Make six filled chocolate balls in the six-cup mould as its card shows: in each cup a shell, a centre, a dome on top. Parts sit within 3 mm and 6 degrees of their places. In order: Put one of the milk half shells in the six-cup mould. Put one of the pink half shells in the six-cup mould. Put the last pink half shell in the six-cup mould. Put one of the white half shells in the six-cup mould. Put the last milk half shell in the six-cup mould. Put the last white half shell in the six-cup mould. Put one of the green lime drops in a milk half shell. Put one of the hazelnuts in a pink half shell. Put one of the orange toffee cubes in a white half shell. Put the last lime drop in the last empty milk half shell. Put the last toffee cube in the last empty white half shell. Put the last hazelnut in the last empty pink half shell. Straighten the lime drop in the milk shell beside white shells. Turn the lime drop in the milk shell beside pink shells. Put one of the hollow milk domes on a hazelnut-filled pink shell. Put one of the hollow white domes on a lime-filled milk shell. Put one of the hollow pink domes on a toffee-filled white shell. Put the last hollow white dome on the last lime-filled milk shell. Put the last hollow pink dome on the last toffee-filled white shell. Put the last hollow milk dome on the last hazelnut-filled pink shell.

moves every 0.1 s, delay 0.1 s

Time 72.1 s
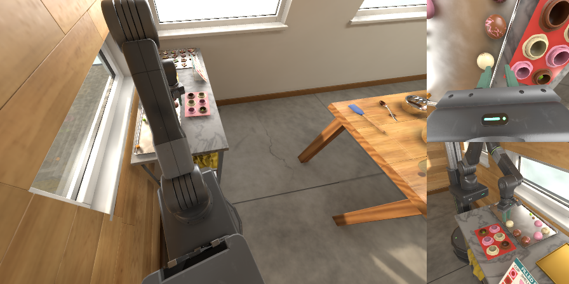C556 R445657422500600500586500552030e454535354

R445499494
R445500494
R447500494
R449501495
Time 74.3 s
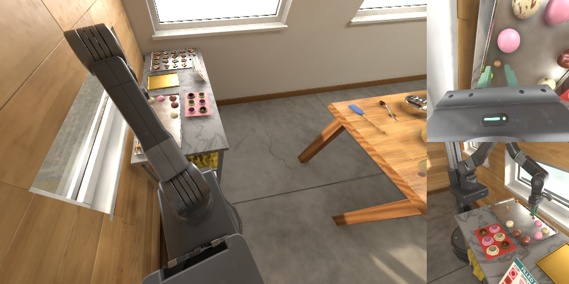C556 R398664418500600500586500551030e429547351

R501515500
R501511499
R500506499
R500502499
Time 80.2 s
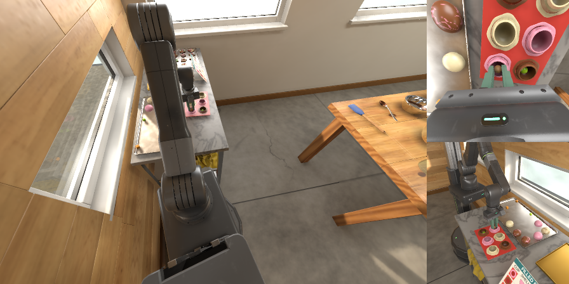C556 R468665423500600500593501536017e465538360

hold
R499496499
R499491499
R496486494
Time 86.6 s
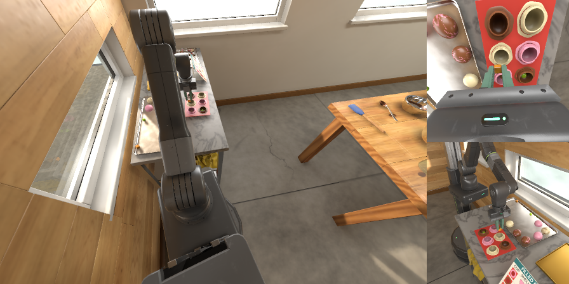C556 R465657438500600500599500511016e464542363

R503509505
R501505500
R500501499
hold
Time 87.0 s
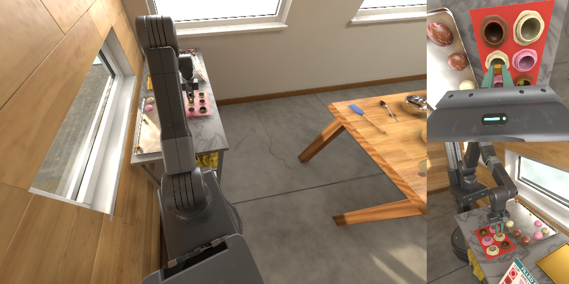C556 R467661441500600500599500511016e465546367

hold
hold
hold
R499499499
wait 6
R500502500
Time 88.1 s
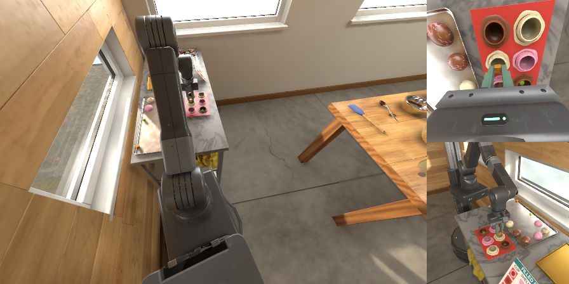C556 R466661441500600500599500511016e465546367

R500505502
R500507502
R500507500
R500505499
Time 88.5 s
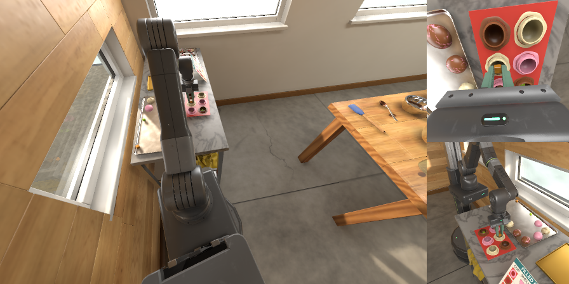C556 R466663442500600500599500511016e465547368

R500503498
hold
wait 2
R500499500500500500514
hold
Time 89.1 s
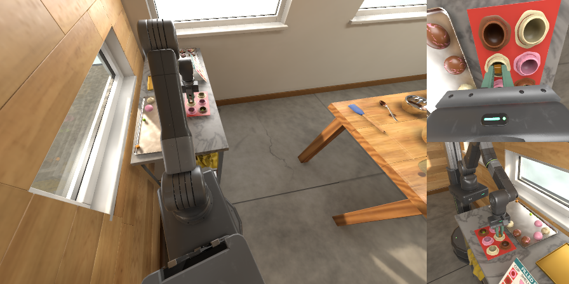C556 R466665442500600500599500511016e464548369

hold
hold
hold
hold
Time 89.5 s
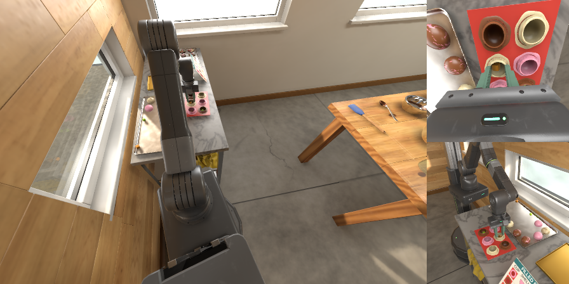C556 R466665442500600500599500511030e464548369

R499496498
R499491498
R493486496
R483483491
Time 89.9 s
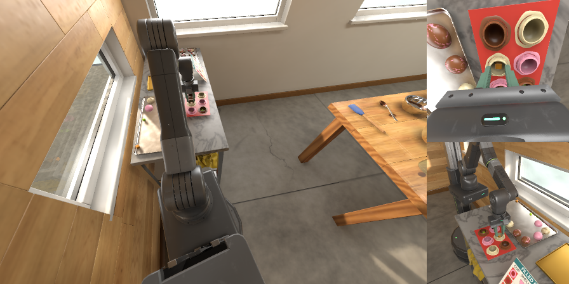C556 R466663442500600500599500511030e464547368

R471485484
R461490479500499500500
R456495477
R454498477500499500500
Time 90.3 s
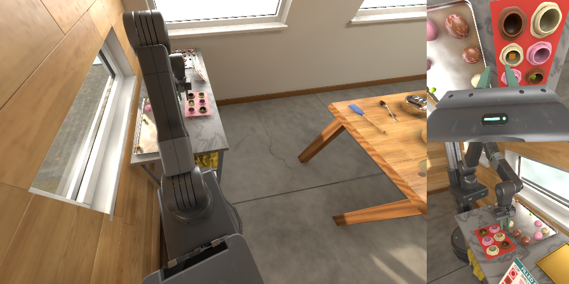C556 R454657436500600500599500512030e459542362

R455499476500499500500
R455499476500499500500
R455499477
R455500477500499501500
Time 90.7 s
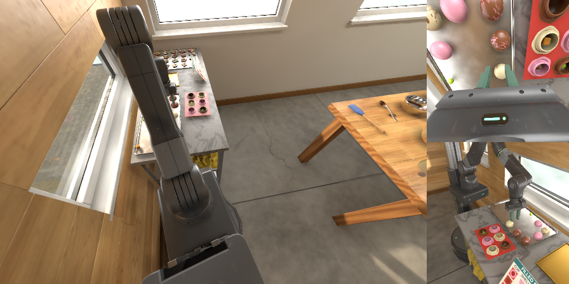C556 R434657426500600500599500513030e449539355

R456500477
R456499476500499500500
R457500477
R459501478500499500500
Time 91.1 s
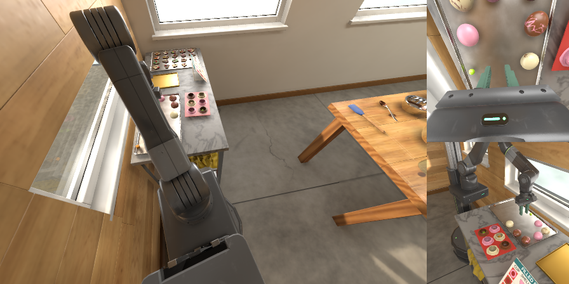C556 R415657416500600500599500514030e439538349

R465504481
R472507485499499501500
R482509491
R492509496
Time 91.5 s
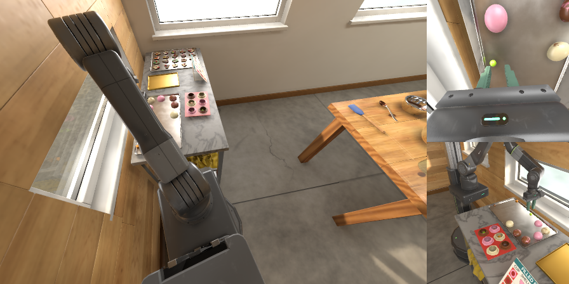C556 R399659408500600500599500516030e430540345

R499507498
hold
hold
R501499500
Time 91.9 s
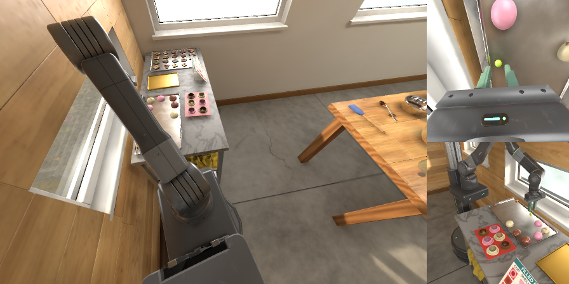C556 R396662406500600500599500516030e429542345

hold
hold
hold
R502499500
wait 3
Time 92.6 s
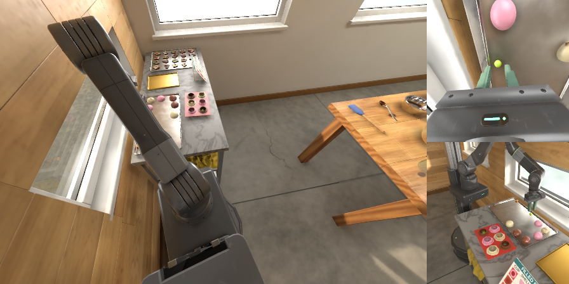C556 R397662407500600500599500516030e429542345

R501505500
R502510500
R502514500
R501515500
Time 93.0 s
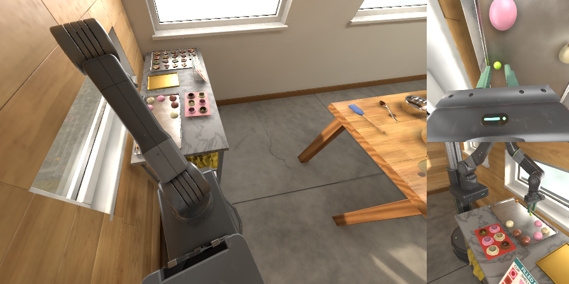C556 R397665407500600500599500516030e428543346

R501512499
R500506499
R501502499
hold
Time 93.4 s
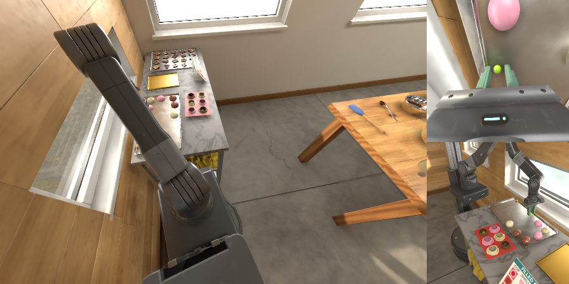C556 R397670407500600500599500516030e427546348

hold
hold
R500499500501500500485
hold
R501499499
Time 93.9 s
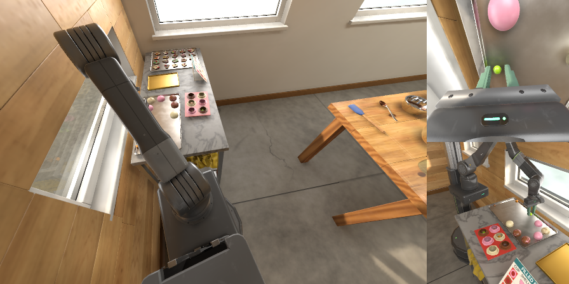C556 R397670407500600500599500516030e426546348

hold
hold
hold
R501496499
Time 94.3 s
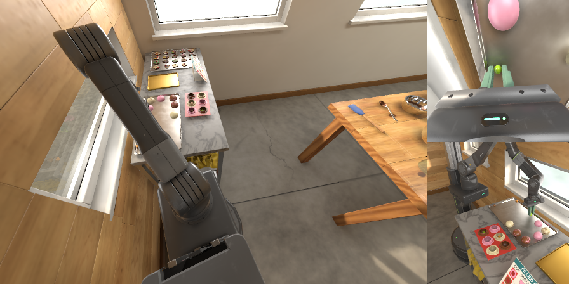C556 R397670407500600500599500516018e426546348

R501490499
R502481501500499500500
R505471503
R514470510500498500500
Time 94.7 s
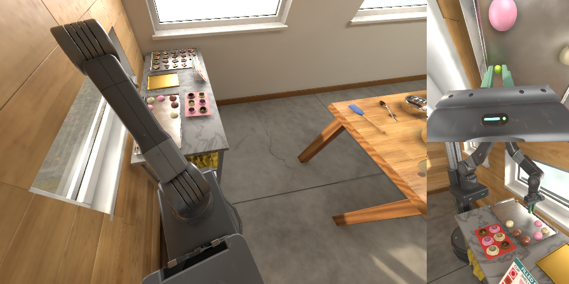C556 R398664407500600500599500517018e428543347

R527476520500497500500
R537486527499497500500
R541493530500497500500
R541498531500497500500
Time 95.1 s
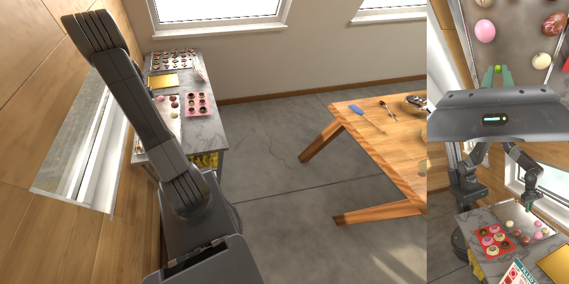C556 R410656417500600500598500521018e436539348

R541499530500497500500
R541499530500497500500
R541499530501497500500
R541500530501497500500
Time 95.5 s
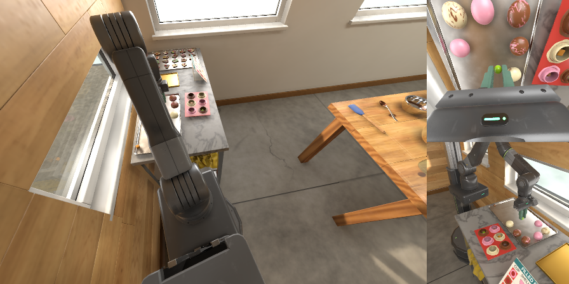C556 R428655431499600500597501525018e445542356

R541499531500497499500
R541500531500496499500
R540499530501496500500
R540500529501497500500
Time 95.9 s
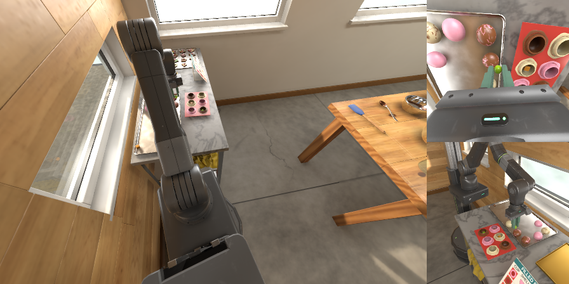C556 R446656444500600500595500531018e453547365

R538501528500497500500
R532504524500497500500
R526506519
R517508512
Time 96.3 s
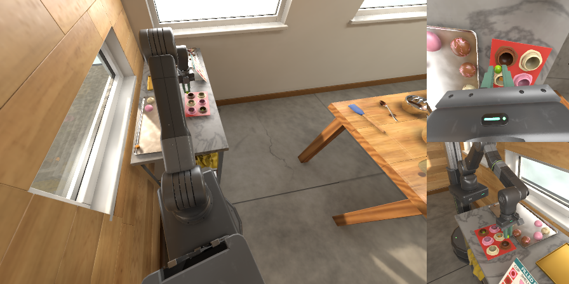C556 R461657456499600500594501535018e462555373

R508509505
R502507500
hold
R499500499
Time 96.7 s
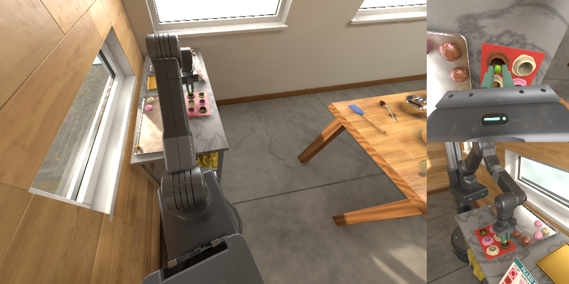C556 R465661459500600500594500535018e464559376

hold
R499499499500499500500
hold
R500499499
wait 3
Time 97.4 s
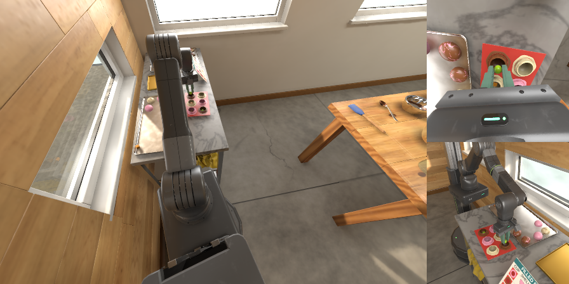C556 R464661459500600500593500535018e464559376

hold
hold
hold
R499499498
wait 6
R499501500
R499505501
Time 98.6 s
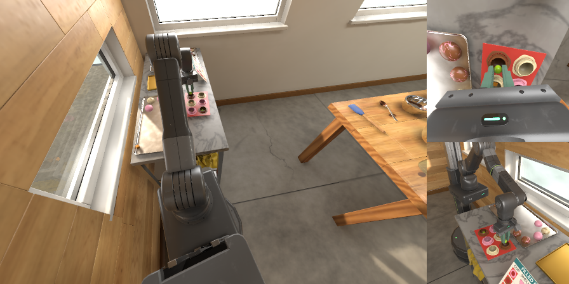C556 R464661458500600500593500535018e464559376

R500507501
R500507500
R500505499
R500503498
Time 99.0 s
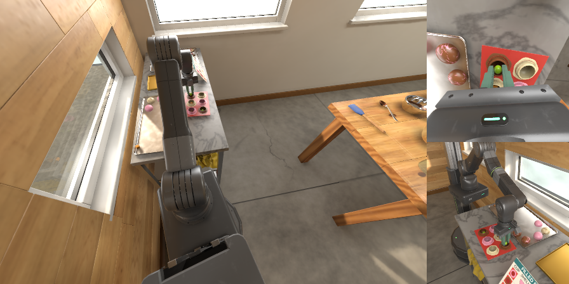C556 R464664459500600500593500535018e463561377

R500501499
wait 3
R500499499500500500512
hold
hold
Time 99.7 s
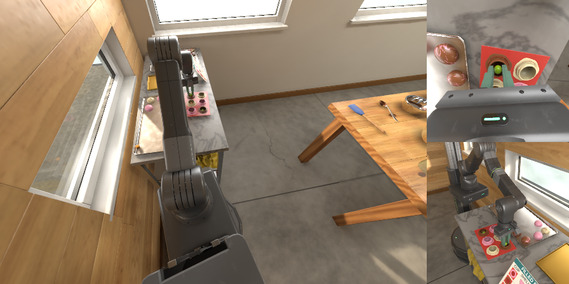C556 R464665459500600500593500535018e463562377

hold
hold
hold
R499495498
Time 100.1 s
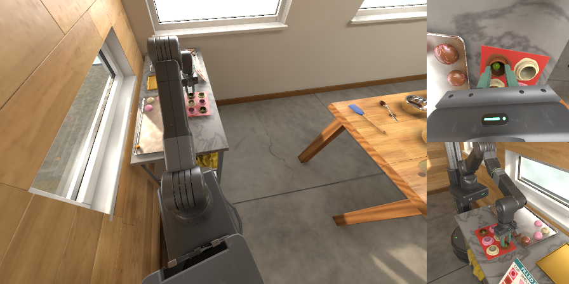C556 R464665459500600500593500535030e463562377

R499489498
R495484491
R488483479
R480486467500499500500
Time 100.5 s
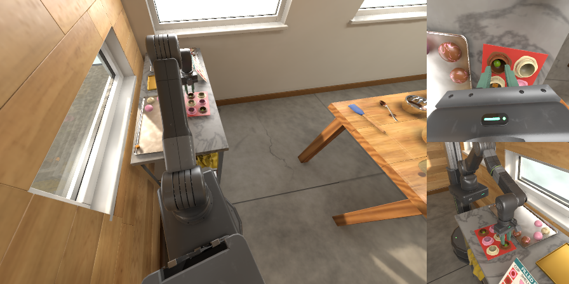C556 R463661458500600500593500535030e463559375

R475491459500497500500
R472496455500497500500
R472498454500498500500
R472499454500498500500
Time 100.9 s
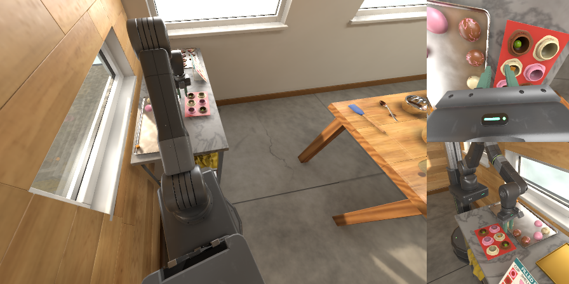C556 R453657441500600500592500538030e458545365

R472499454500497500500
R472500454500497500500
R473500454500497500500
R473499454
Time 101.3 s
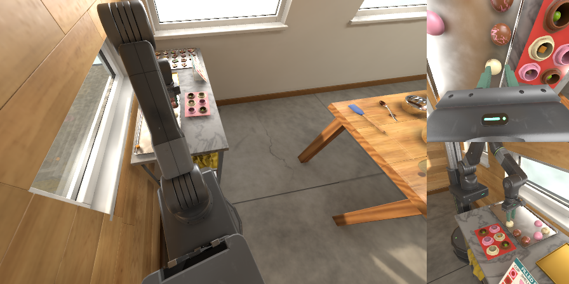C556 R441657421500600501591500542030e452536353

R472499455499498500500
R472499455499497500500
R472499455500497500500
R473499454500497501500
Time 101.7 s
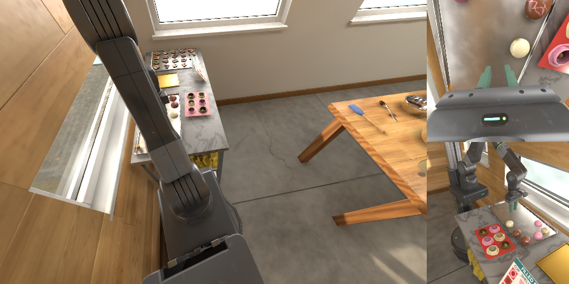C556 R428657401500600500589500545030e446529342

R473499454
R473500455499498500500
R473500455499497500500
R473500455500497500500
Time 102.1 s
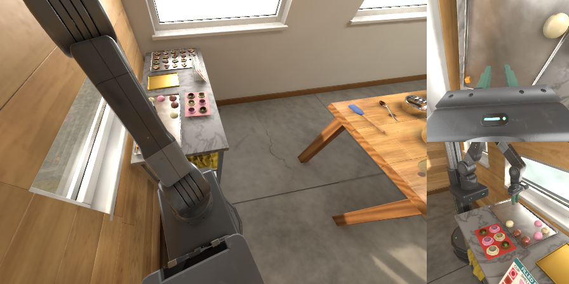C556 R416657382500600500587500549030e440525331

R474500456500497500500
R477503462
R482507470499498501500
R489509479
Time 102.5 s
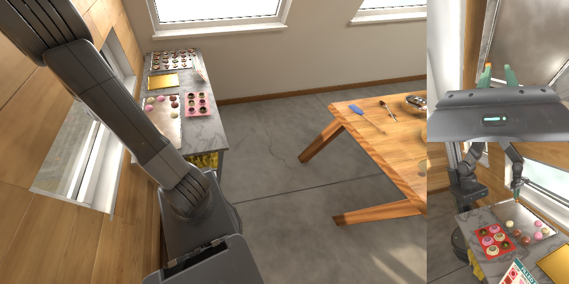C556 R404658363501600501585499552030e434523320

R495510490
R499508497
hold
hold
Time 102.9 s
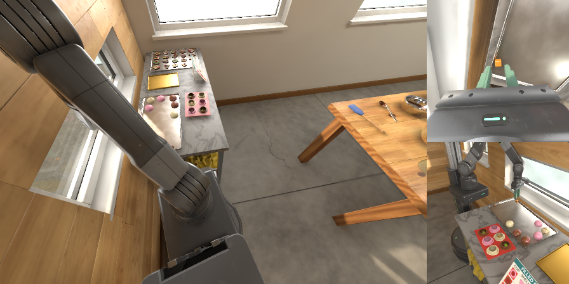C556 R401662358500600500585500553030e430524319

hold
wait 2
R502500500
hold
hold
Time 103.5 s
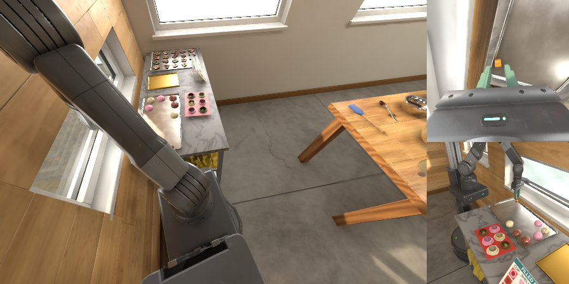C556 R401662358500600500585500553030e430525319

R501499500
hold
R501500500
R500504499500503500500
R500509499500505500500
R500513499
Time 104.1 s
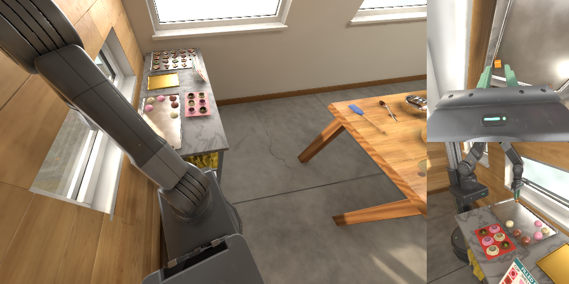C556 R401664358500600500586500551030e430525319

R501514500
R501510500
R501506499
R501502499501501500500
